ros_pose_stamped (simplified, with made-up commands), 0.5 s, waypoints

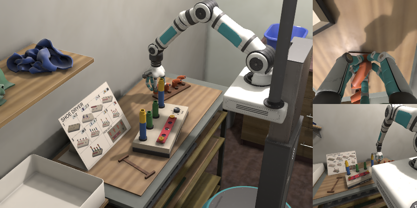R 662 -90 76, 0 0 -100, 38 -92 0, 28, tips 0 -18 147, 21 -7 147, 14 19 147, -14 19 146, -19 -6 147. Base. Camera -364 1903 1370, 39 -75 -53, -89 -46 0
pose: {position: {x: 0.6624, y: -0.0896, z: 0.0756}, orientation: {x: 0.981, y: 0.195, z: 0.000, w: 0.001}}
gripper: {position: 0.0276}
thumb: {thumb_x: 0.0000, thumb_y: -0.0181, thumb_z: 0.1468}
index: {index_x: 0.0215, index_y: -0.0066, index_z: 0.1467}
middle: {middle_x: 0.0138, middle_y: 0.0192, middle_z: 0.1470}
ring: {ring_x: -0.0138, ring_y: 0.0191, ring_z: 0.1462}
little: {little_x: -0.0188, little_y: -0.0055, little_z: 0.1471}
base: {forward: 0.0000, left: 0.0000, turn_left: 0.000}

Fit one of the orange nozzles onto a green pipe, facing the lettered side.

pose: {position: {x: 0.6491, y: 0.0800, z: 0.1572}, orientation: {x: 0.996, y: 0.089, z: -0.001, w: -0.001}}
gripper: {position: 0.0124}
thumb: {thumb_x: 0.0000, thumb_y: -0.0088, thumb_z: 0.1425}
index: {index_x: 0.0092, index_y: -0.0030, index_z: 0.1413}
middle: {middle_x: 0.0051, middle_y: 0.0071, middle_z: 0.1407}
ring: {ring_x: -0.0068, ring_y: 0.0100, ring_z: 0.1412}
little: {little_x: -0.0057, little_y: -0.0009, little_z: 0.1399}
